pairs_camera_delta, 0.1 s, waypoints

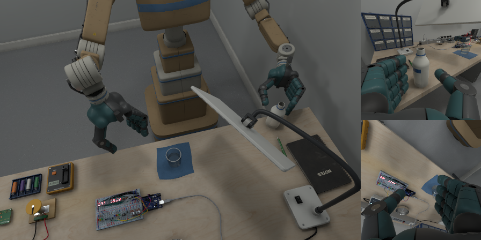R -192 55 804, 23 67 71, 67 -63 38, 84, tips 0 -56 180, 43 53 184, 14 53 184, -14 53 184, -43 53 184. L 408 -72 977, -28 88 -39, -95 -22 21, 74, tips 0 52 180, 43 -49 184, 14 -49 184, -14 -49 184, -43 -49 184. Camera 875, -5 -55 -83

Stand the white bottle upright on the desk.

R: position x=+0 y=+0 z=+0 rotation rx=+0.0 ry=+0.0 rz=+0.1 grip=+1 thumb thumb_x=+0 thumb_y=-1 thumb_z=+0 index index_x=+0 index_y=+0 index_z=+0 middle middle_x=+0 middle_y=+1 middle_z=+0 ring ring_x=+0 ring_y=+0 ring_z=+0 little little_x=+0 little_y=+0 little_z=+0 | L: position x=+11 y=-37 z=+10 rotation rx=-0.2 ry=+0.0 rz=+0.1 grip=+2 thumb thumb_x=+0 thumb_y=+1 thumb_z=+0 index index_x=+0 index_y=-1 index_z=+0 middle middle_x=+0 middle_y=-1 middle_z=+0 ring ring_x=+0 ring_y=-1 ring_z=+0 little little_x=+0 little_y=-1 little_z=+0
